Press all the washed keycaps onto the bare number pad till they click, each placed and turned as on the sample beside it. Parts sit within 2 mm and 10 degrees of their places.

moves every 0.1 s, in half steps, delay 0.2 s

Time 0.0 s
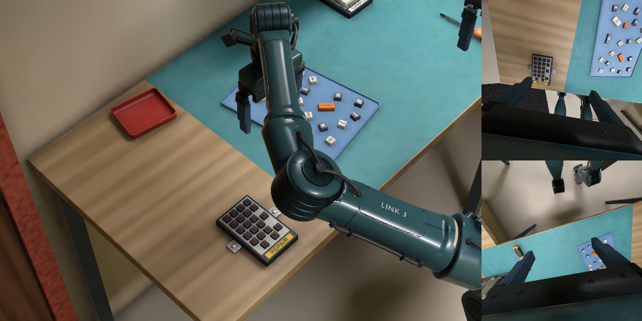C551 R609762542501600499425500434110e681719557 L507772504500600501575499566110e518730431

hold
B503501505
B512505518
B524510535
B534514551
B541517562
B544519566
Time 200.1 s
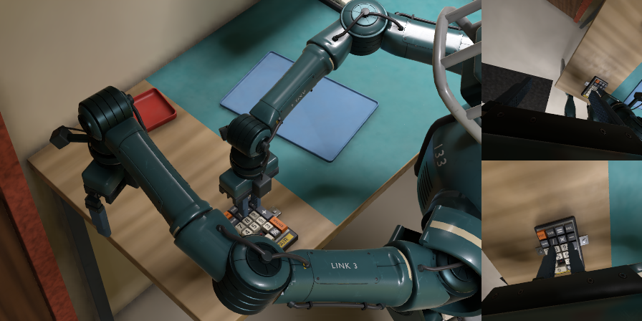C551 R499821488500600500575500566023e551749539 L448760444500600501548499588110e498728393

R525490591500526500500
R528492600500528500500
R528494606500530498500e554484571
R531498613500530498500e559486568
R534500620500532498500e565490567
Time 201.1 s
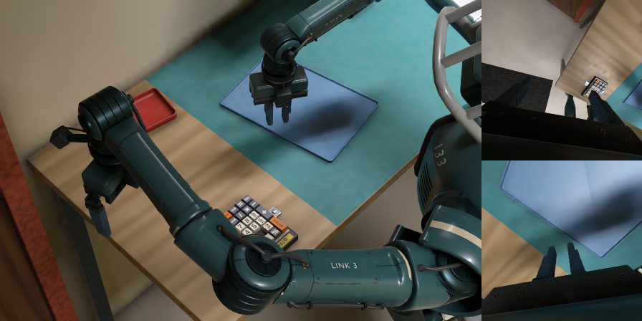C551 R514819543500600499598500519023e578745573 L448760444499600501548499588110e498728393

R531512611502530500500
R529514602502528498500
R527518594500526498500
R525520583500524500500e528508512
R520526570500520500500
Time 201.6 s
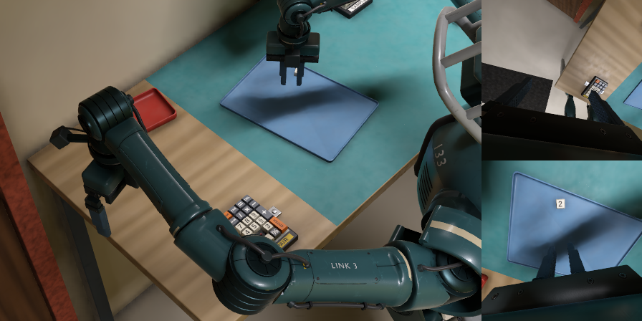C551 R523823575501600499599499488023e595748583 L448760444500600501548499588110e498728393

R514530556500514500500
R512526539502510500500
R507514524502506500500
R504504511500504500500
hold
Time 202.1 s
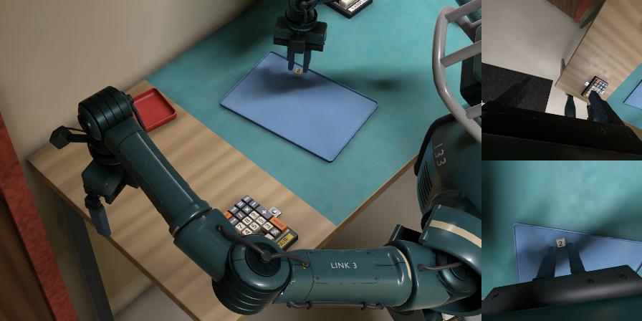C551 R527829588500600500597499475023e598751584 L448760444500600501548499588110e498728393

hold
hold
R498512500
R498524500500502500500
R500526500
R500518500
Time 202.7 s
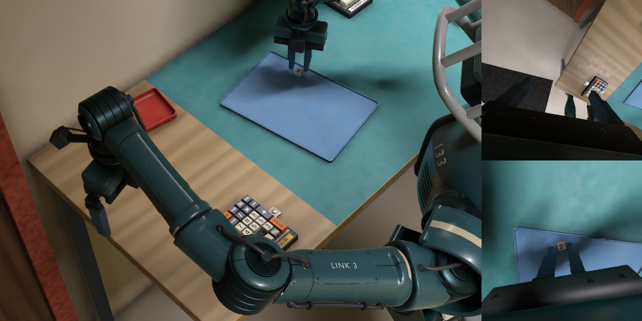C551 R527831589500600499597499474023e597753584 L448760444500600501548499588110e498728393

R500510500
R500504500
hold
R500500500500500500489
hold
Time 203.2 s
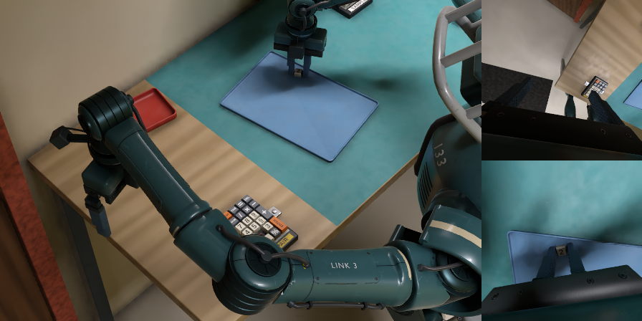C551 R527835589501600499596499474023e597754584 L448760444500600501548499588110e498728393

hold
hold
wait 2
R500488498
R500478498
R498472491500498500500
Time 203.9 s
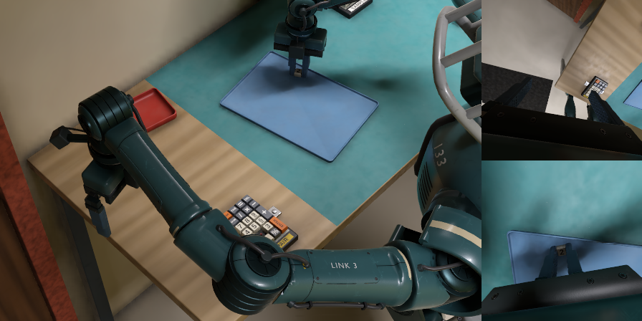C551 R527835589501600499596499474017e597754584 L448760444500600501548499588110e498728393

R496476481500494500500
R491476465500490500500
R489476448500486500500
R486478432500482500500
R483480417500478500500e476480489
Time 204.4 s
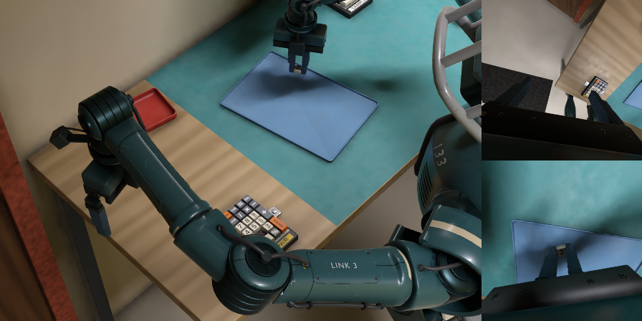C551 R526828585500600499598500478017e597751584 L448760444500600501548499588110e498728393

R480482404500476500500
R476484395500472500500
R473484386500470500500
R475486380500468500500
R474488374498466500500
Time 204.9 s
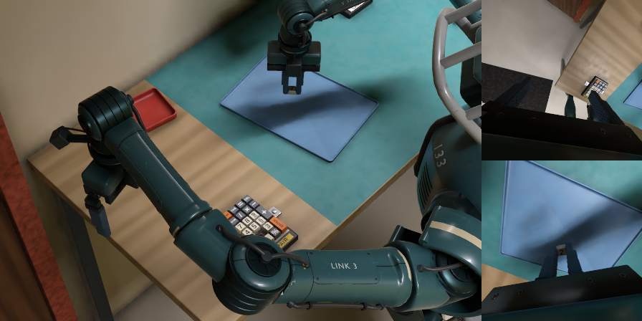C551 R521822558500600500600500502017e588746579 L448760444500600501548499588110e498728393

R473490369498466500500
R473494369500466500500e426494443
R473496369500466500500e428490435
R472496371498466500500
R474498376498468500500
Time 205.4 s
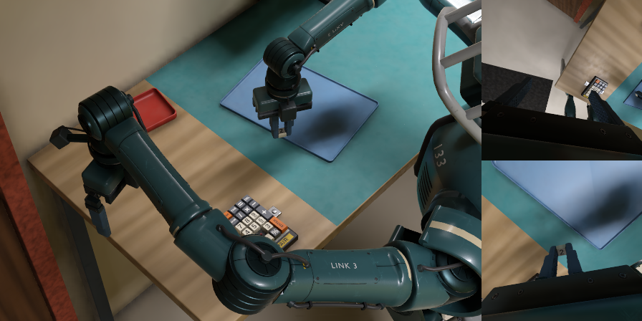C551 R514820524501600500594499533017e569744565 L448760444499600501548499588110e498728393

R476502382500470502500
R476504391500472502500
R478506401500474500500
R482510410498476500500
R485514425498480502500
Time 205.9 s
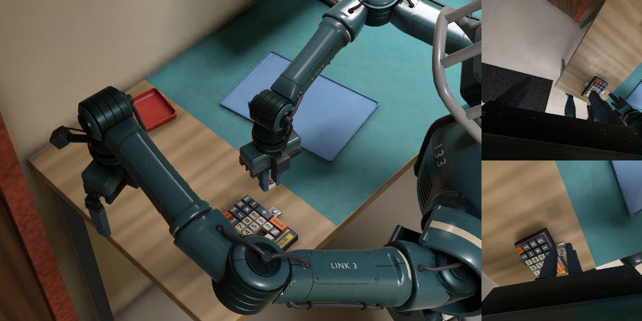C551 R508820495501600500583499556017e556746548 L448760444499600501548499588110e498728393

R488516440500484502500
R490518459500490500500
R493520474500494500500
R496514489
hold
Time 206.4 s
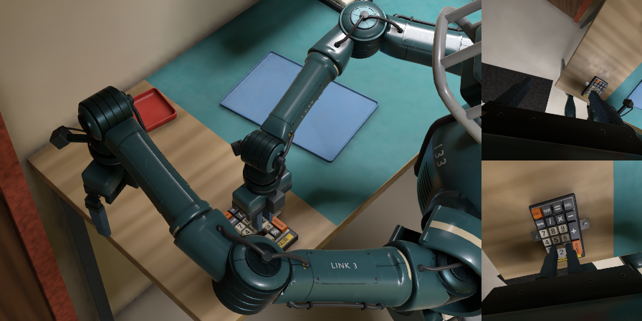C551 R504824476501600500572499570017e549750533 L448760444499600501548499588110e498728393

hold
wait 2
R502504500
R502508500
R500508500
R500504500
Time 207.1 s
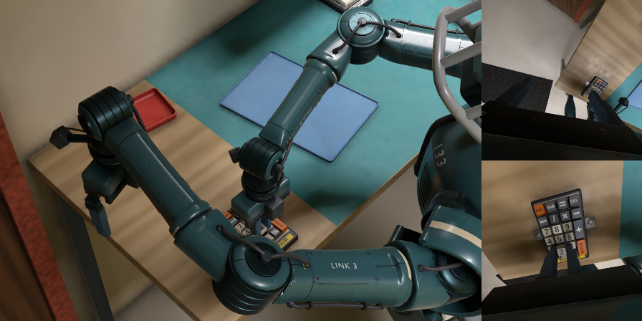C551 R504826475501600500571500570017e548752532 L448760444500600501548499588110e498728393

R500502500
hold
hold
R500500500500500500510
R500500500500500500503
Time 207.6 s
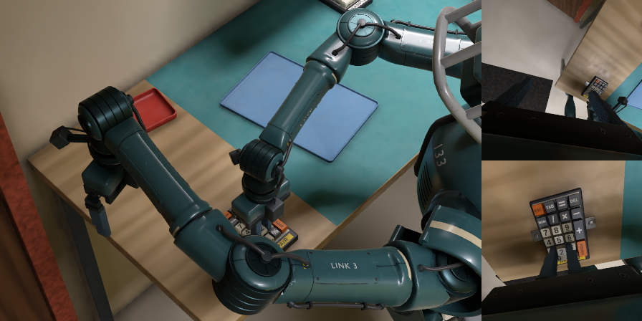C551 R504827475501600500571500570017e548752531 L448760444500600501548499588110e498728393

hold
hold
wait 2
R500494498
R500488498500500500480
hold
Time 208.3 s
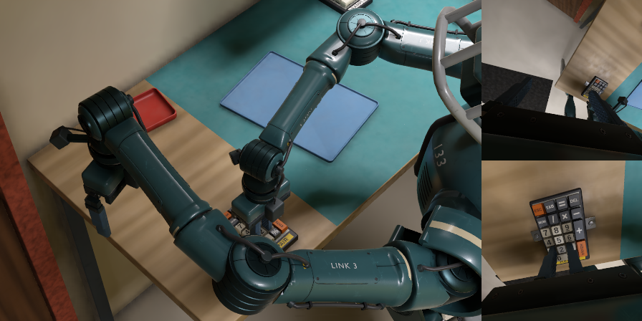C551 R504827475501600500571499570020e548752531 L448760444500600501548499588110e498728393

hold
hold
R500502500
R500510500
R500518500
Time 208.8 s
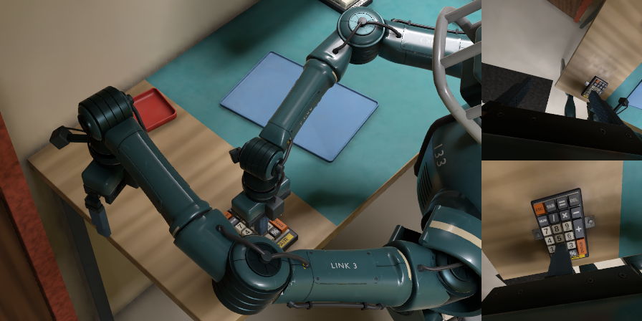C551 R504825475501600500571500570000e548751531 L448760444500600501548499588110e498728393

R500522500
R500524500
R500524500
hold
hold
R500502500
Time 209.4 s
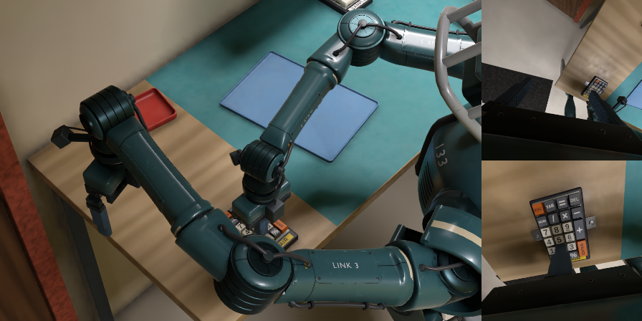C551 R504827475500600500571500570000e548752531 L449760444499600501548499588110e498728393

R502482500500498500540
R502462500500500500540
R504450501500500500540
R504446501500500500540
R504442501500500500540
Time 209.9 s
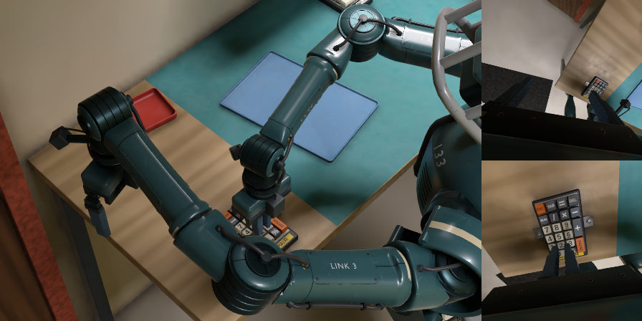C551 R504822475501600500571499570016e549750532 L448760444500600501548499588110e498728393

R506440501500500500540
R508440502500500500540
R508448502500500500540
R506458501500500500540
R504478501500500498540
